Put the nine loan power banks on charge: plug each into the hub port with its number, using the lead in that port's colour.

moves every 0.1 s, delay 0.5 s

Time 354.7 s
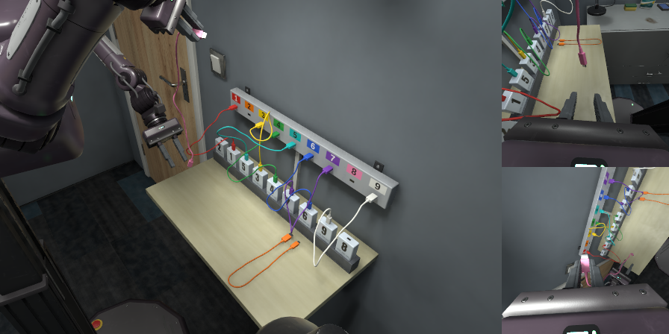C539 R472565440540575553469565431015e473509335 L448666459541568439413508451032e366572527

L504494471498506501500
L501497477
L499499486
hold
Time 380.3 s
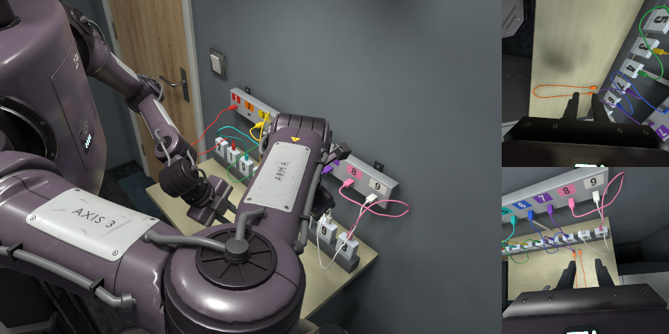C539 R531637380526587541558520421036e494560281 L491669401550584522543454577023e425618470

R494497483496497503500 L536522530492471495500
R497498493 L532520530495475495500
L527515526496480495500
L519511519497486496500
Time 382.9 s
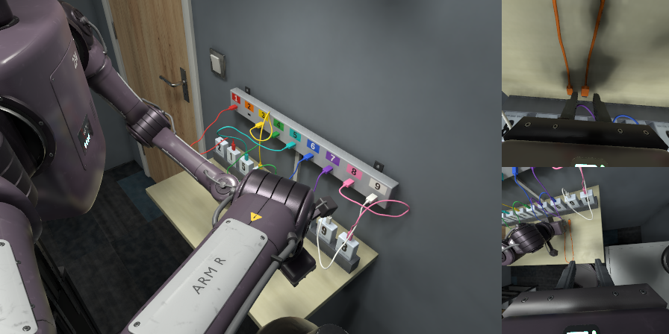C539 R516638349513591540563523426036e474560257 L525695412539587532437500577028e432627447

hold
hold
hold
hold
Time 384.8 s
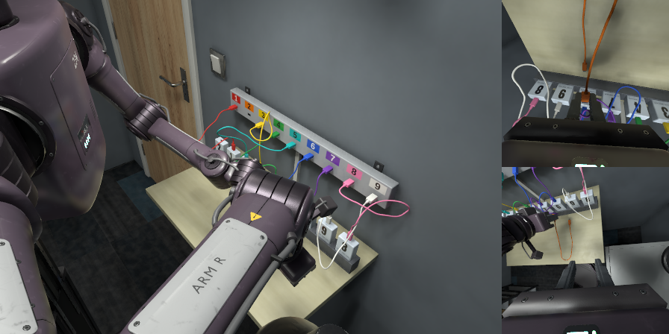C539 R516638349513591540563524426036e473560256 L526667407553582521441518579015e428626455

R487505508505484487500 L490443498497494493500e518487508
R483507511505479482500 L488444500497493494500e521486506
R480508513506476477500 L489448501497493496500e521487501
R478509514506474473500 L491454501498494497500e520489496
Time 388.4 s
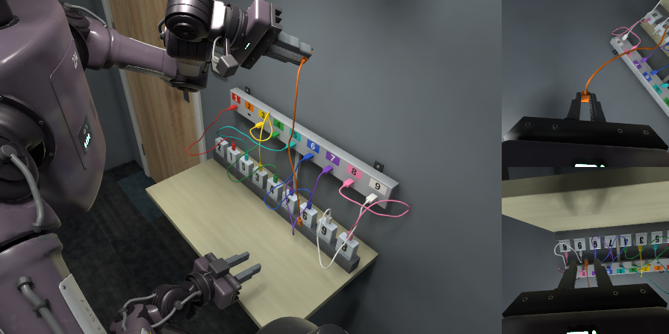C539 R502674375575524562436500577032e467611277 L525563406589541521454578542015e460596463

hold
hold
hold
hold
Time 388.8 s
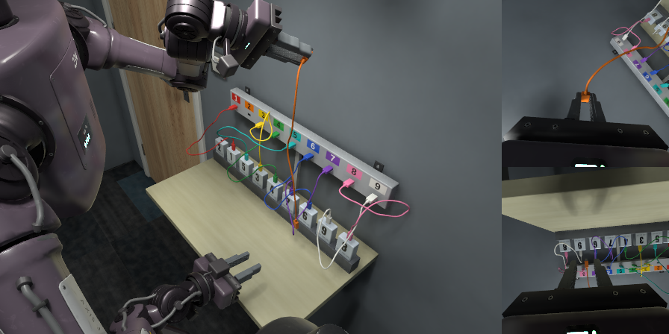C539 R502674375575524562436500577032e467611277 L525563406589541521454578542015e460596463

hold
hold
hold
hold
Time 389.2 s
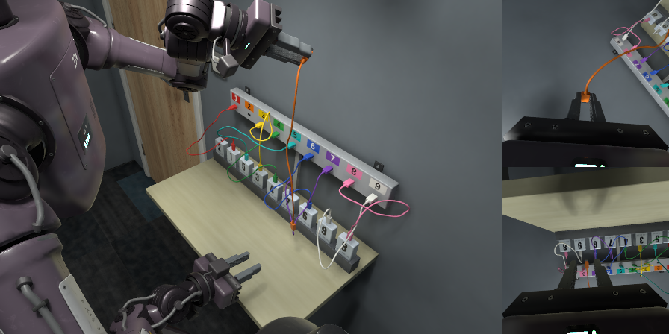C539 R502674375575524562436500577032e467611277 L525563406589541521454578542015e460596463

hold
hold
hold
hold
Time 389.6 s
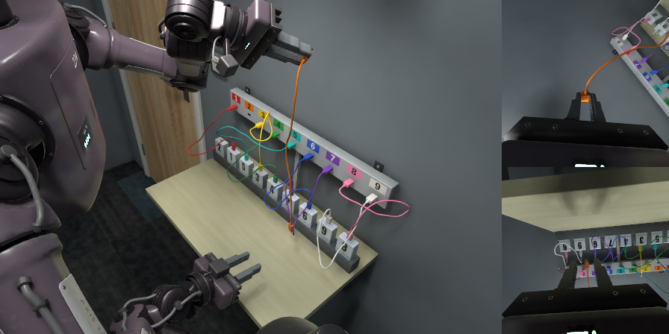C539 R502674375575524562436500577032e467611277 L525563406589541521454578542015e460596463

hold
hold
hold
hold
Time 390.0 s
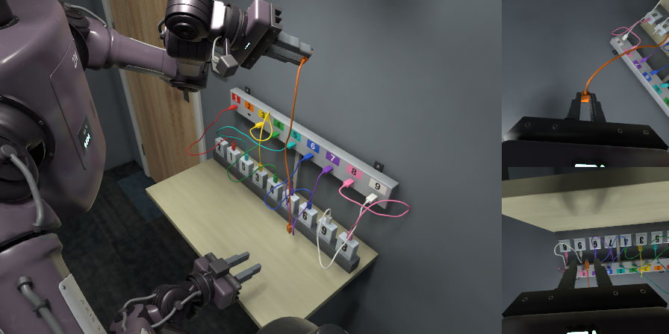C539 R502674375575524562436500577032e467611277 L525563406589541521454578542015e460596463

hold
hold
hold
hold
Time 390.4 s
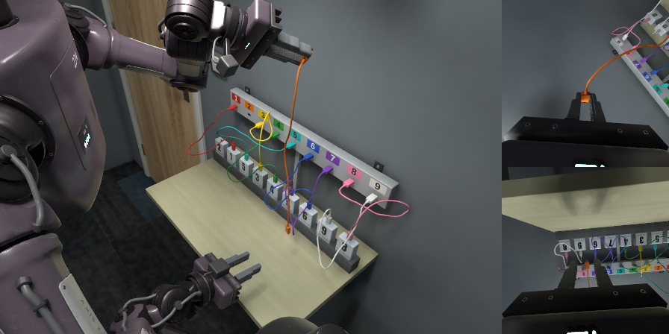C539 R502674375575524562436500577032e467611277 L525563406589541521454578542015e460596463

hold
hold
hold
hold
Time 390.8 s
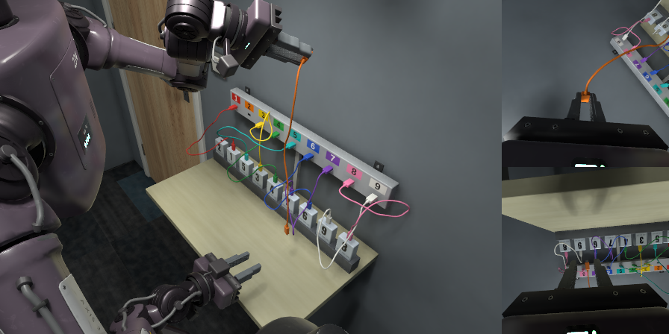C539 R502674375575524562436500577032e467611277 L525563406589541521454578542015e460596463

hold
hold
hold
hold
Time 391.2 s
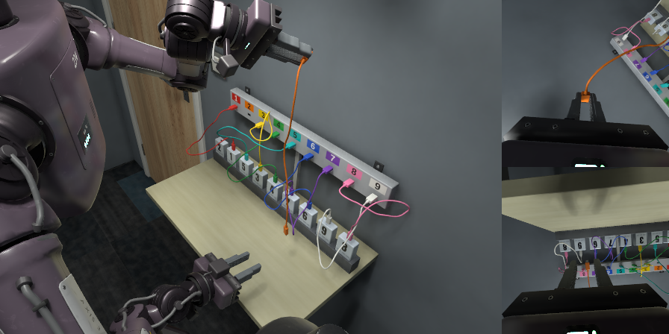C539 R502674375575524562436500577032e467611277 L525563406589541521454578542015e460596463

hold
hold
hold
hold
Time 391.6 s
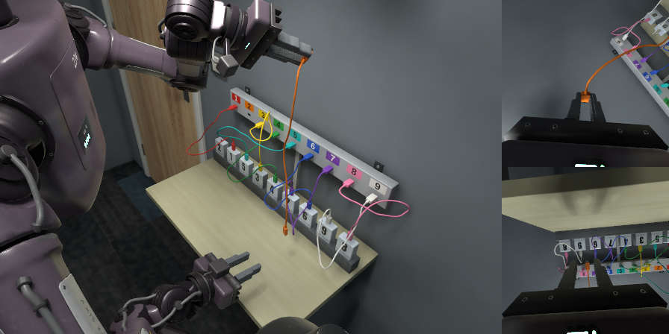C539 R502674375575524562436500577032e467611277 L525563406589541521454578542015e460596463

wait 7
R504496506498502502500
R510493512496504505500
R518488519495506508500
R523486524493508511500
R525485525493508510500
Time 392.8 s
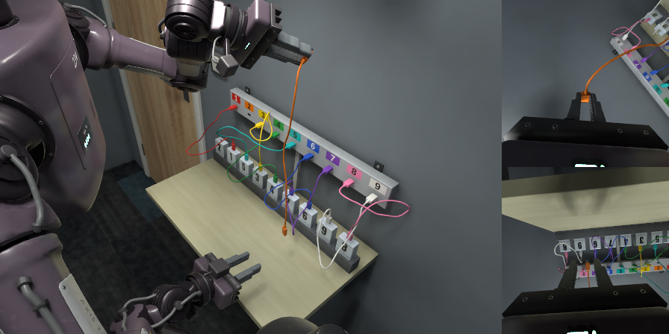C539 R502674375575524562436500577032e467611277 L525563406589541521454578542015e460596463

R525487523494507508500
R521491517
R516494511499501501500e510496508
R508498505 L498499499
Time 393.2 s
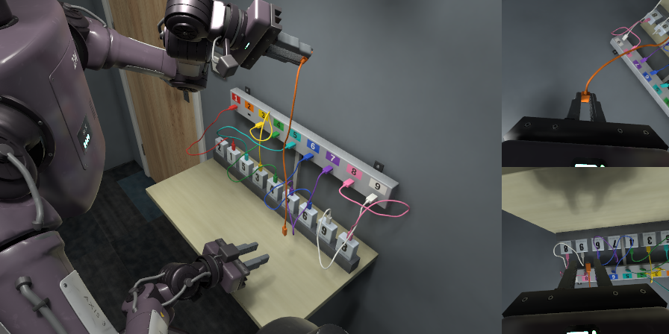C539 R510669383576538553444499583032e472610281 L525563406589541521454578542015e460596463

R502499502
hold
hold
hold
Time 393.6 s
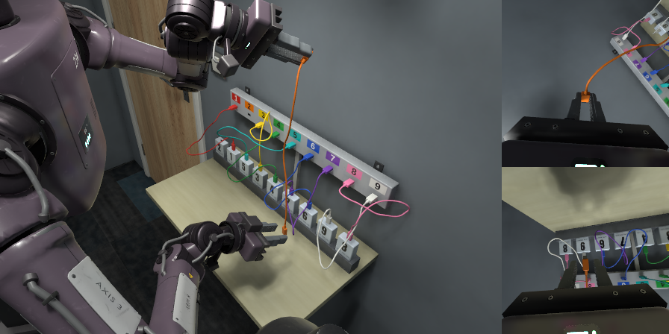C539 R520666390576546545449500586032e477609286 L525563406589541521454578542015e460596463

R499499500
hold
R500499500500502500500
R501499501500506501500
R501499502500508501500
R501499502500508501500
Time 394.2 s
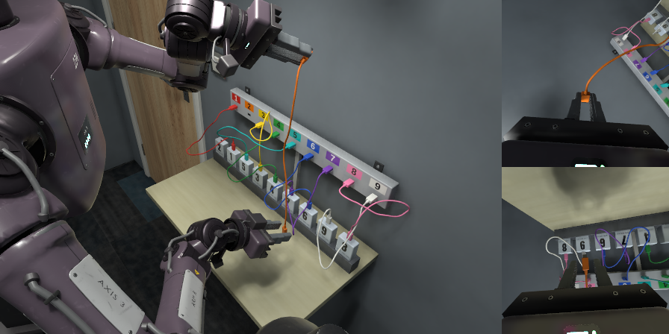C539 R520665391576546546449500586032e477609286 L525563406589541521454578542015e460596463

R501500501500506500500
R500499501500503500500
R499499500
hold
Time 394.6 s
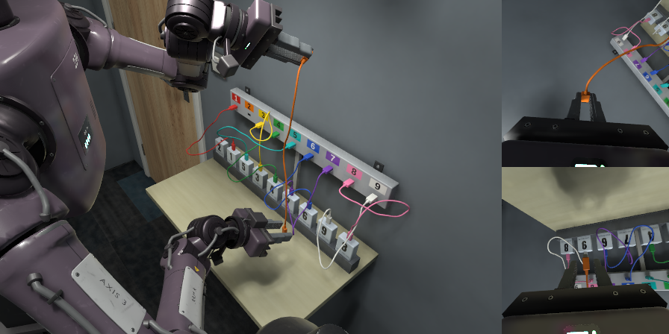C539 R521665391579547540455499589032e477611290 L525563406589541521454578542015e460596463

R499499499500500500468
hold
hold
hold
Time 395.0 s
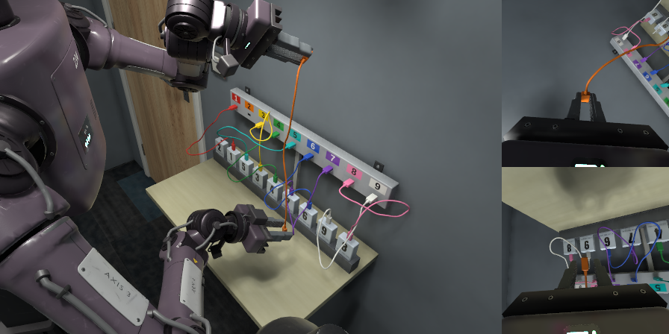C539 R522665392581547535460499592032e477613293 L525563406589541521454578542015e460596463

hold
hold
hold
hold
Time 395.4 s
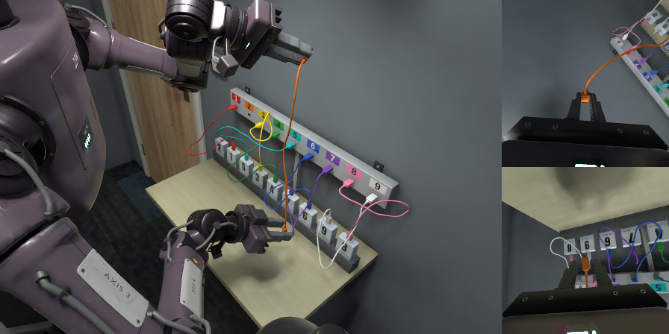C539 R522665392581547535460499592022e477612293 L525563406589541521454578542015e460596463

hold
hold
hold
R498499499
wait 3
R493496495504499501500 L494495493499501497500
R487492489508498503500 L488490487498503493500
R481489482512498506500 L483485480497504490500
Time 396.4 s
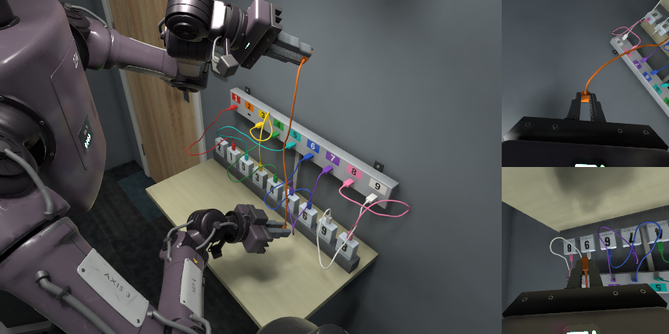C539 R522665391581547535460499592011e477612292 L525563406589541521454578542015e460596463

R477487479515498509500 L480482477496503488500
R480488482513498508500 L482485479497502490500
R486491488510498506500 L488489485497502493500
R493496495 L494495494498501496500
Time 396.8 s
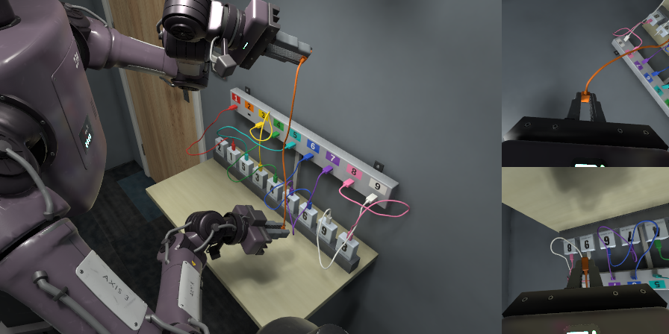C539 R520664390580547538459495591011e477612291 L524562404590538520457580541015e460595463

R498499500501500501500 L498499500
R499500502
hold
hold
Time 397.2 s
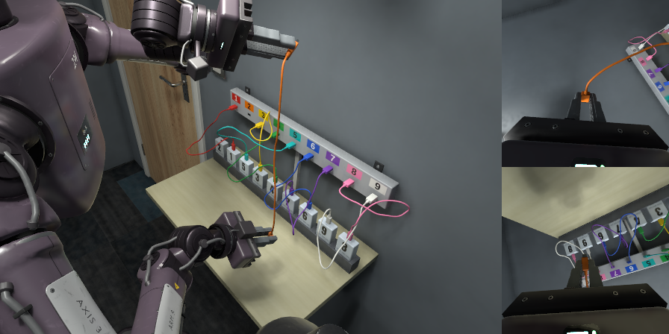C539 R511659381572547551459471586011e471605273 L516555395596524514473588539015e464586466

hold
L497498499
L497498499
hold
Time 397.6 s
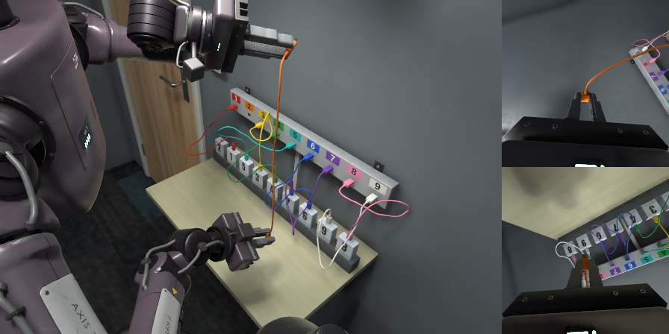C539 R511659382572547551459470586011e471604273 L516555395596523514474589538015e464585466

hold
hold
B498507509
B493520525
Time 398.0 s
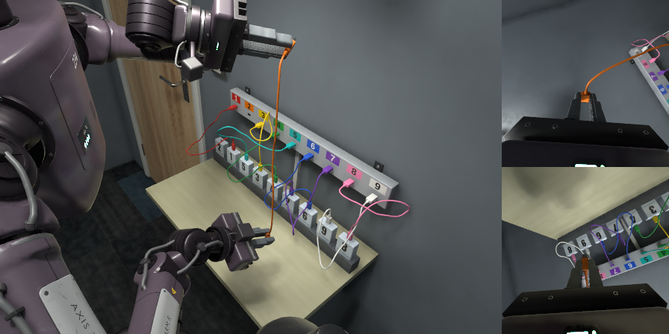C539 R511659381572547551459470586011e471604273 L516554394596523514474589538015e464584466

B487534543
B483544555
B482549560
B483547557
B486538548
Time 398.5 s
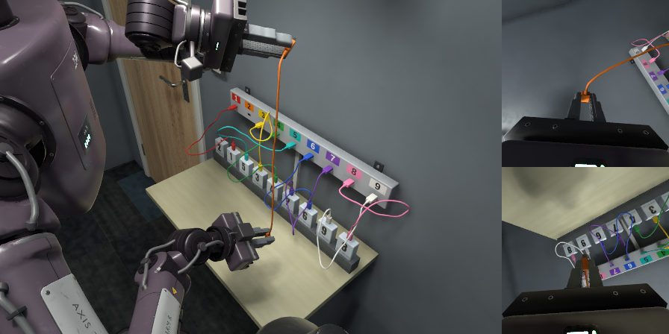C539 R511659384571547553457469585011e472604278 L515555396596523516473588538015e459584471

R503500491 B490525532
B496510513
hold
hold
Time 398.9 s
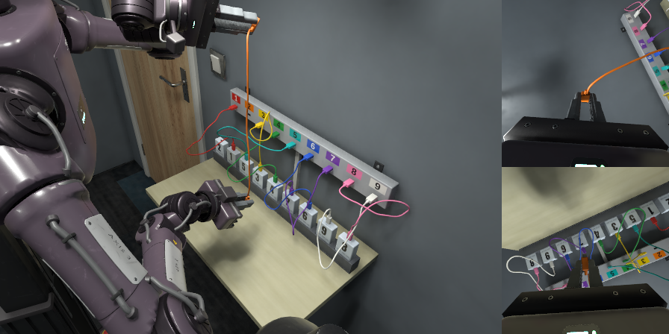C539 R493659422561548563444470577011e474605311 L495554436592522531467589532015e427585498

hold
hold
hold
hold
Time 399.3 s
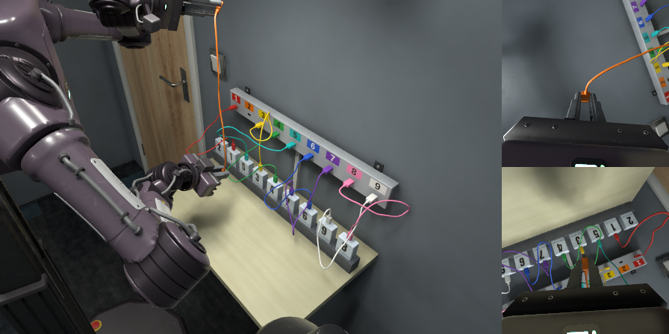C539 R483659437556547568438470572011e473604319 L484554450590522538465589530015e418584504

hold
hold
hold
hold
